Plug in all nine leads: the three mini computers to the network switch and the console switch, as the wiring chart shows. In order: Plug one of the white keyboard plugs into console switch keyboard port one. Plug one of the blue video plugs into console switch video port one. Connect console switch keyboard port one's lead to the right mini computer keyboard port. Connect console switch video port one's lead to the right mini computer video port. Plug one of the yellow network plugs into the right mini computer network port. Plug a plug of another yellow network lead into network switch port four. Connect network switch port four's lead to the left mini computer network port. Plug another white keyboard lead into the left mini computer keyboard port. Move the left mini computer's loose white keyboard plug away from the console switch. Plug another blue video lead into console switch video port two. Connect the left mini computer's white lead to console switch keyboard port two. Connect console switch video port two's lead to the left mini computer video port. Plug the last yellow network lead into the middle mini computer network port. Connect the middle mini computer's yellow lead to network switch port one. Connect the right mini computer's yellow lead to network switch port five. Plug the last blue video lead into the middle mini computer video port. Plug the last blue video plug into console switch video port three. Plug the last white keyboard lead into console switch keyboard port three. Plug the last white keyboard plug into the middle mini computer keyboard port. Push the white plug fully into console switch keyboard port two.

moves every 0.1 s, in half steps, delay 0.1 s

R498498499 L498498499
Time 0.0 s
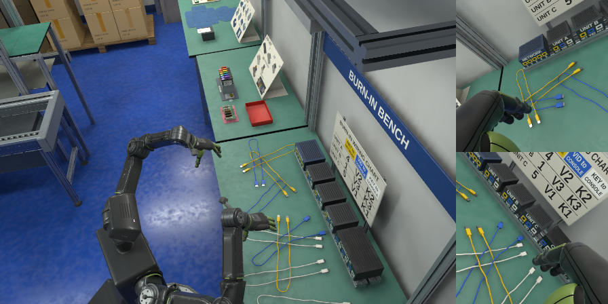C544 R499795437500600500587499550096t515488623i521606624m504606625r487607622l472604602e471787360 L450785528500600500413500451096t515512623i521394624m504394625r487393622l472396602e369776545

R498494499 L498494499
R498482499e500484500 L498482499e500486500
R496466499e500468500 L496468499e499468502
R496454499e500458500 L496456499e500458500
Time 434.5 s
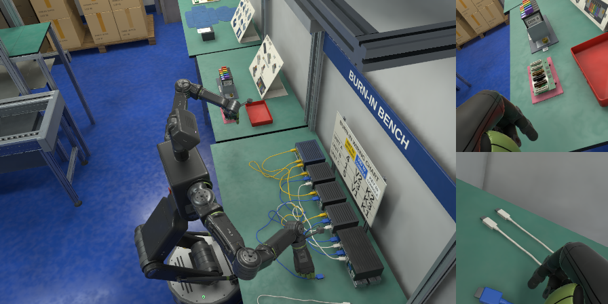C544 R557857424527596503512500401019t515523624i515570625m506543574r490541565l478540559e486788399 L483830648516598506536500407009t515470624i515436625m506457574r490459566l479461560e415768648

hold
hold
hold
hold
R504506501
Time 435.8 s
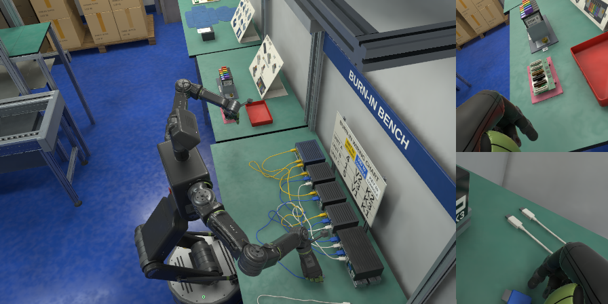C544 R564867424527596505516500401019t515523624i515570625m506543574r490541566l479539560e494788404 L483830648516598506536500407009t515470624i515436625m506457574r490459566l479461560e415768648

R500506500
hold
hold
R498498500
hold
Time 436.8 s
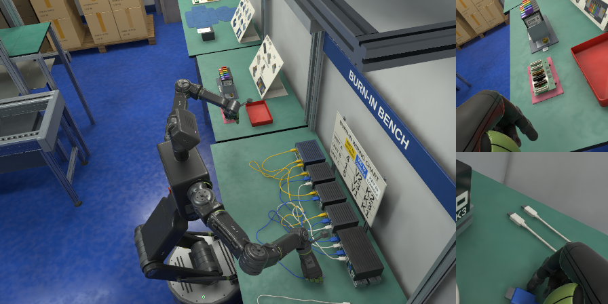C544 R565868425528596505517500401013t515527625i515566625m506543574r490541566l479539560e494788404 L483830649516598506536500407009t515470624i515436625m506457574r490459566l479461560e415768648

Rt500506499i500496500
Rt500507499i500495500
Rt500507499i501495500
Rt500503499i500498499
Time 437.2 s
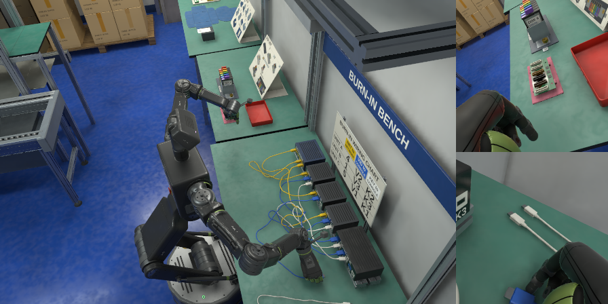C544 R565868425528596505517501401008t515529625i515562626m506543574r490541566l479539560e494788404 L483830649516598506536500407009t515470624i515436625m506457574r490459566l479461560e415768648

Rt500509498i501494498m500500498r500500499l500501499
Rt501514496i502489496m500500497r500500497l500500497
Rt501516495i502487496l501500497
Rt501516495m500500497r500500497l501500497
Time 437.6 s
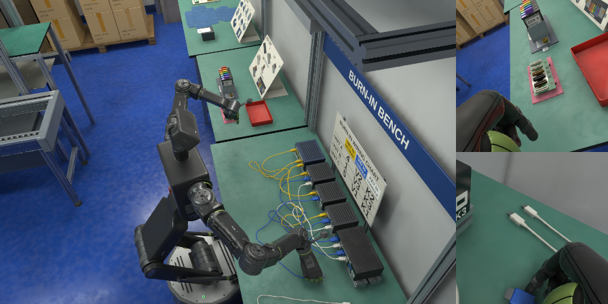C544 R565868425528596505517501401007t515530625i516561625m506544572r490540564l479539558e494788404 L483830649516598506536500407009t515470624i515436625m506457574r490459566l479461560e415768648

Ri502487496m500500497r500500497l501501497
Rm500500497
Rm500500497r500500497l500500498
Rm500500497l500500498
R498500498t501517494i502484494m500500497r500501497l500500498
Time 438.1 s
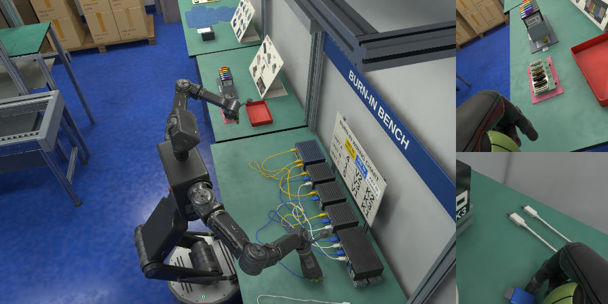C544 R565868425528596505517500401006t516531624i516561625m507544568r490540560l479540554e494788404 L483830649516598506536500407009t515470624i515436625m506457574r490459566l479461560e415768648

R498494498t502522492i503479492m500500497l500501498
R499486496t502523492i504479491m500500497
R503470495t501516495i502485494r499501498l500501499
R509458494t501510497i502490497m500501498l500501499
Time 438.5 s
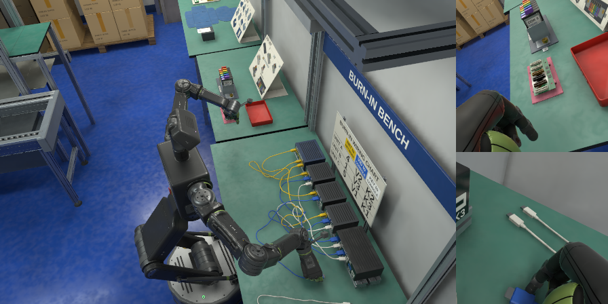C544 R565867424527596505516500401006t515532624i517561625m507544564r490541557l479541552e493788403 L483830648516598506536500407009t515470624i515436625m506457574r490459566l479461560e415768648

R526450495498498502500
R540448496r500502499
R545452499496500501500
R544460503
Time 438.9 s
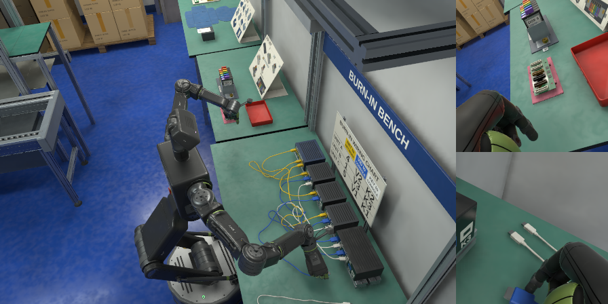C544 R571856423527596504517499401007t515532624i516562625m507545563r490543556l478541551e495786405 L483830648516598506536500407009t515470624i515436625m506457574r490459566l479461560e415768648

R532476504
R517490506
R507496504
hold
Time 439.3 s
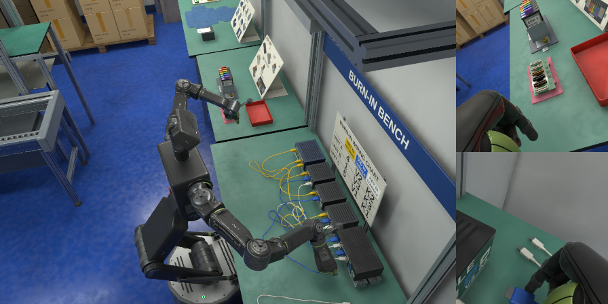C544 R577853423526597503517498401007t515532624i516562625m507545563r490543556l478541551e498785407 L483830648516598506536500407009t515470624i515436625m506457574r490459566l479461560e415768648

hold
hold
R504498503500500498500
R511498504499500496500
R525496507499504496500
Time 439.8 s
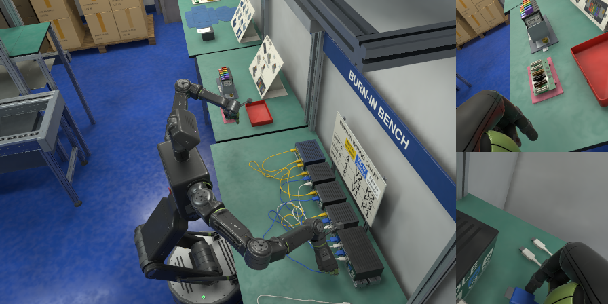C544 R579852424527596503517498401007t515532624i516562625m507545563r490543556l478541551e500785408 L483830648516598506536500407009t515470624i515436625m506457574r490459566l479461560e415768648

R533498509499506494500
R533498509499504494500
R527496506499504494500e522492523
R520494504e517492518
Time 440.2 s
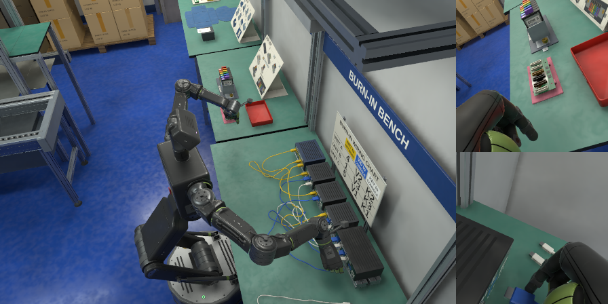C544 R586853425531595501514497401007t515532624i516562625m507545563r490543556l478541551e505784413 L483830648516598506536500407009t515470624i515436625m506457574r490459566l479461560e415768648

R510496502
R506498501
R506496501t502510498i501489497
R504498501
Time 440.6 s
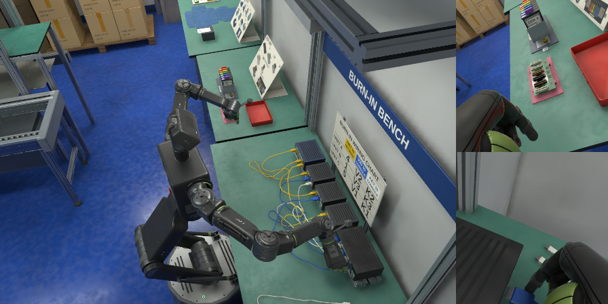C544 R589852426532595501513497401007t515532624i516562625m507545563r490543556l478541551e506784415 L483830648516598506536500407009t515470624i515436625m506457574r490459566l479461560e415768648

R504498501
Rt503513496i502488496
Rt503516495i502486495
Rt504518494i503484494
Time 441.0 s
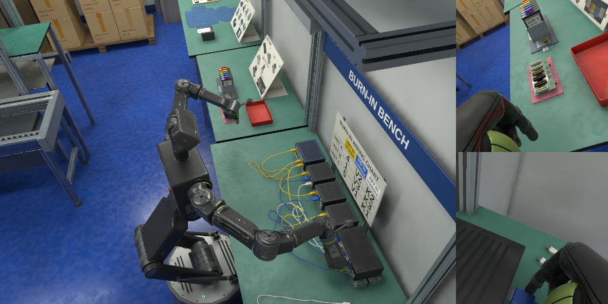C544 R589852426532595501513497401007t515531624i516561625m507545563r490543556l478541551e507784415 L483830648516598506536500407009t515470624i515436625m506457574r490459566l479461560e415768648

Rt504519494i503481493
Rt505525491i505476490
Rt506534485i507468484
R502498502500500498500t506535484i507467483
R504498503t506535483i507466482
R505498503501500496500
